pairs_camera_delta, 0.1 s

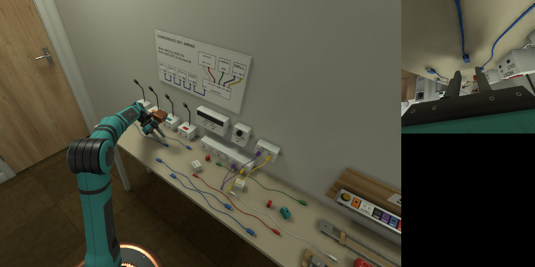R -243 27 1209, 63 74 24, 41 -58 70, 33. Base. Camera 880, 5 -76 -65

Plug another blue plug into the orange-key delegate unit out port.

position x=+2 y=+2 z=+1 rotation rx=-0.1 ry=+0.1 rz=+0.1 | base forward=+0 left=+0 turn_left=+0.0
